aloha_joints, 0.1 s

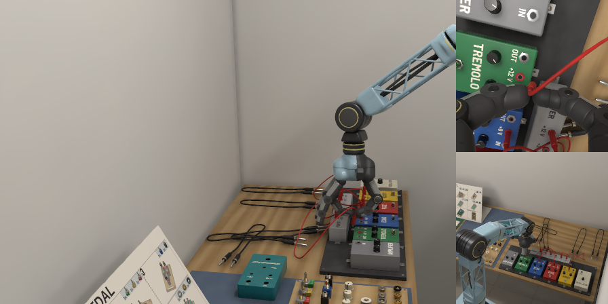R joints 7 9 4 118 7 55 -26, 565 3 102, -3 11 -99, 94 33 1, 2, tips 0 -15 159, 30 95 176, 0 11 160, -30 95 176. Torso joints 320. Base. Camera 241 1500 722, 41 -87 -27, -91 -41 -5
[0.118, 0.165, 0.069, 2.066, 0.122, 0.952, -0.456, 0.01, 0.000, -0.015, 0.159, 0.030, 0.095, 0.176, 0.000, 0.011, 0.160, -0.030, 0.095, 0.176, 0.320, 0.000, 0.000, 0.000]

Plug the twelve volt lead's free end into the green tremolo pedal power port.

[0.126, 0.175, 0.074, 2.056, 0.130, 0.970, -0.497, 0.00, 0.000, 0.001, 0.149, 0.030, 0.096, 0.176, 0.000, -0.012, 0.145, -0.030, 0.095, 0.176, 0.320, 0.000, 0.000, 0.000]
